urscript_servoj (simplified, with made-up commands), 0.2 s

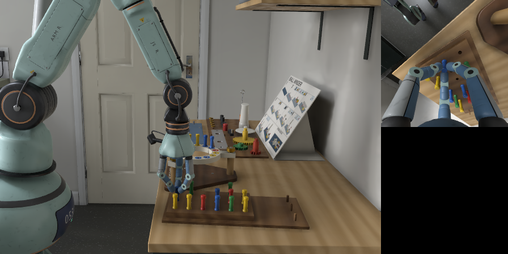R joints 0 15 130 -1 25 -21, 343 1 64, 0 0 -100, 93 37 0, 10, tips 0 -13 147, 11 6 148, -11 6 148. Torso joints 244. Base. Camera 350 -990 485, 2 97 -25, 100 -2 2
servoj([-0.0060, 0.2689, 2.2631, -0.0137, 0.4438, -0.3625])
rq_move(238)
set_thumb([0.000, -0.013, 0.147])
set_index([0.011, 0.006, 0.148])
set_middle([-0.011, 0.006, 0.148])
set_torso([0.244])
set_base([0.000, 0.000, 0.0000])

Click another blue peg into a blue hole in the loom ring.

servoj([-0.0060, 0.2393, 2.2620, -0.0128, 0.4742, -0.3638])
rq_move(255)
set_thumb([0.000, -0.003, 0.141])
set_index([-0.003, -0.002, 0.139])
set_middle([0.003, -0.002, 0.139])
